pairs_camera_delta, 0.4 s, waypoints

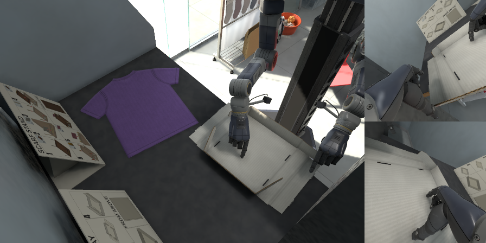R 235 90 1106, 4 59 81, -1 81 -59, 69, tips 15 -12 122, 15 101 125, 6 44 75, -10 40 66, -21 39 59. L 493 146 1009, -15 76 63, 60 -44 67, 71, tips 15 12 123, 15 -104 124, 6 -44 74, -10 -40 66, -21 -39 59. Base. Camera 1738, -4 -58 -82

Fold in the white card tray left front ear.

R: position x=+1 y=+4 z=+9 rotation rx=+0.5 ry=+0.0 rz=-0.1 grip=-15 thumb thumb_x=+1 thumb_y=+4 thumb_z=+1 index index_x=+1 index_y=-9 index_z=+2 middle middle_x=+0 middle_y=+0 middle_z=+0 little little_x=+0 little_y=+0 little_z=+0 | L: position x=-48 y=+14 z=-24 rotation rx=+0.4 ry=+4.1 rz=+6.3 grip=+1 thumb thumb_x=+0 thumb_y=+0 thumb_z=+0 index index_x=+0 index_y=-2 index_z=+0 middle middle_x=+0 middle_y=+0 middle_z=+0 ring ring_x=+0 ring_y=+0 ring_z=+0 little little_x=+0 little_y=+0 little_z=+0
